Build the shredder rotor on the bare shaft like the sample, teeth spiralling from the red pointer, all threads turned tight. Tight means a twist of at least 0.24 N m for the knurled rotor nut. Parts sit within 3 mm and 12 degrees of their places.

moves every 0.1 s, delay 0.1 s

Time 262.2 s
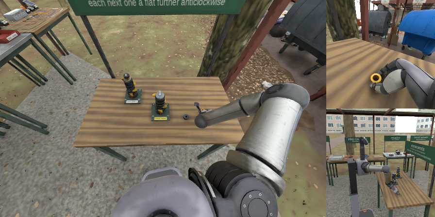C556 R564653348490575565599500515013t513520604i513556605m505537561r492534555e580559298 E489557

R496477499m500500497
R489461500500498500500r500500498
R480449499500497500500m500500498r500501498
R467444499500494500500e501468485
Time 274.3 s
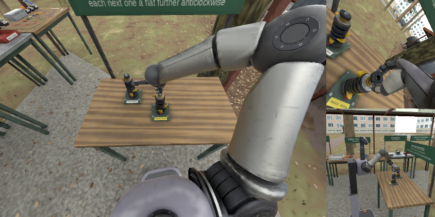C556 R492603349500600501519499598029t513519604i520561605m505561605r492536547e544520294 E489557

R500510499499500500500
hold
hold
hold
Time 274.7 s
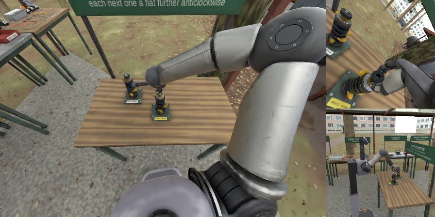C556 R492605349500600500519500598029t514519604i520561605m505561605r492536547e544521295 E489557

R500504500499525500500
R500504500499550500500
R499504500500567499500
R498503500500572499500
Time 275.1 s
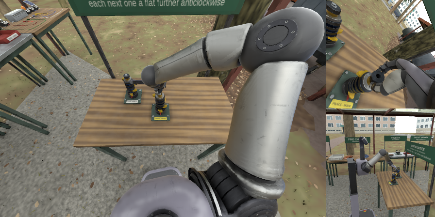C556 R492605350499600500543501590029t514519604i520560605m505560605r492536547e538521296 E489557

R498502500500574499500
R499502500500574500500
R499502500500574500500
R499502500500574500500
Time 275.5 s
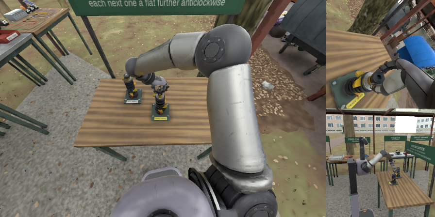C556 R492606350499600500599500514029t512519604i520560605m505561605r492536547e520532303 E489557

R499502499499574500500
R499501499499573500500
R498501499499573500500t503512497m500491497
R498500499499574500500e522530517
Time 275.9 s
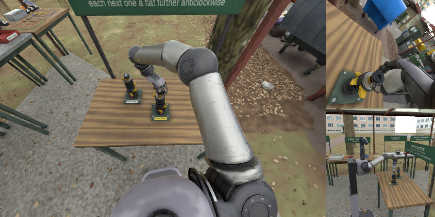C556 R492606350499600500581501441029t513520604i520561605m505562605r492536547e517541308 E489557

R499500499499574500500e541526517
R500500499499574500500e558522514
R500500499499574500500e569517508
R499499499499574500500t499512497i499491498e576517501
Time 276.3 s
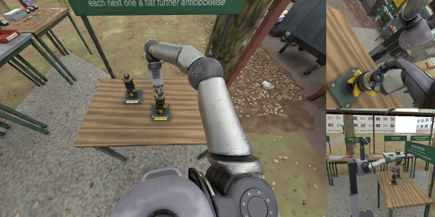C556 R493606349500600501495501400029t515520604i520561605m506562605r492536547e534551314 E489557

R499498499500574501500
R499498499500574501500e573498482
R499498499500574501500
R498498499500574501500
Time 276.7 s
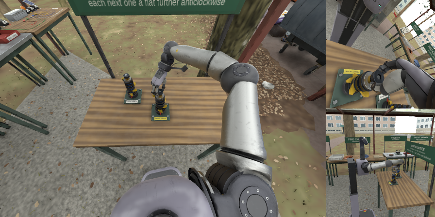C556 R493607349501600501426501433029t515519604i520561605m506561605r492536547e554553311 E489557

R498498499500573501500t498513497i499493499
R498499498500569501500e517454469
R498498499500549502500
R498498499500526502500
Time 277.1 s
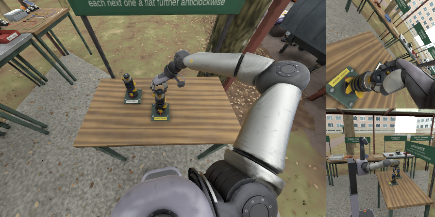C556 R492607349501600500403501523029t514519604i520560605m506561605r492536547e568539299 E489557

hold
R499499500
hold
R499499500501497500500t500511497i500496499m499495498
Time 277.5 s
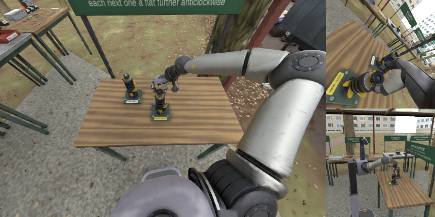C556 R492606349500600500407500536029t513518604i520560605m506560605r492536547e568537298 E489557

R498500500500478499500t500504500i500498500m500498500
R498501501500454499500t500499500i500501500m500501500
R498501501500436500500t500498500i500502500m500502500
R499500501500429501500t500498500i500504500m500504500
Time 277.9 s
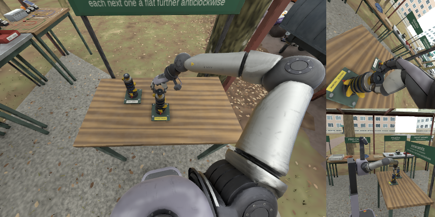C556 R492607349501600500400501504032t513516605i520560605m505561605r492536547e567547304 E489557

R498500499500427501500t500497500i500504500m500505500
R498499498500426501500t500495500i500506500m500505500r500499503
R499499497499426500500i500504500r500499504
R499499498499426500500r500499505
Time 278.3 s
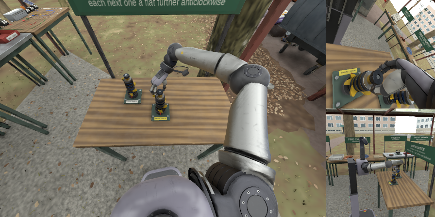C556 R492607349500600501433501426041t513512605i520566605m505567605r492535549e549555313 E489557

R499499498500426500500r500499505
R499499498500426499500r500499504
R500499498500427499500e453488495
R500498498501427499500e463474491
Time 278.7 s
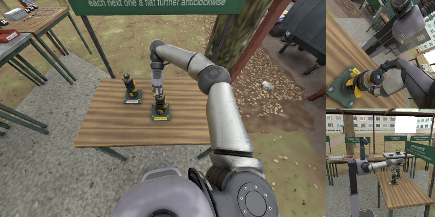C556 R492607349499600500516500401044t513511605i520567605m505568605r492534555e529556314 E489557

R500497499501427499500e473463486
R500498499501426499500e483458483
R501499500500427499500
R502499499500427499500
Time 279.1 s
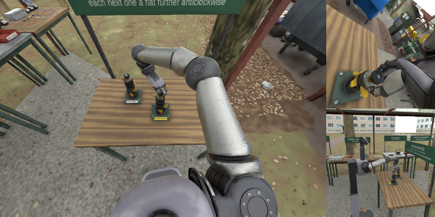C556 R492607349499600501587501450044t513511605i520567605m505568605r492534555e523543309 E489557

R501499499500427499500e521466486
R500499499500426500500
R499499499499427500500
R499499498499427500500
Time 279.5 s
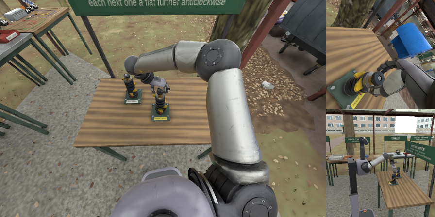C556 R493607350500600500597500525044t513511605i520567605m505568605r492534555e528534306 E489557

R499499498500427500500
R499499498500430500500t500504500i500497500m500497500
R499499498501449500500t500505500i500495500m500495500
R499499498501473500500t500505500i500495500m500495500
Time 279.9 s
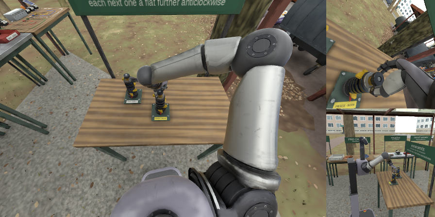C556 R492607350500600499534501594041t513512605i520566605m505566605r492534555e549530301 E489557

Rt499504500i500495500m500495500
Rt499504500i500495500m500495500
Rt500504500i500495500m500495500
Rt500499500i500495500m500501500
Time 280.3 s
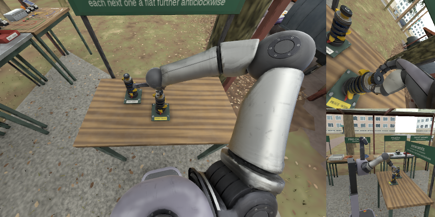C556 R492607349500600500519500598031t512516605i520560605m505561605r492534555e552530301 E489557

Rt500502500i500499500m500499500
Rt500507499i499498499m500497499r500500499
Rt501509498i499497499m500496499r500500497
R499500499500502500500
R500500499500522500500t501508499i499496500m500495499
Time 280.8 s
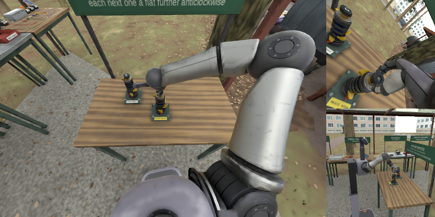C556 R492607349500600500520500598030t512517604i520559605m505561605r492534553e551530301 E489557

R500500500499546500500i499496499r500500498
R499500500499564499500r500500498
R499500499500571499500
R499500498500573499500t500510498r500501498
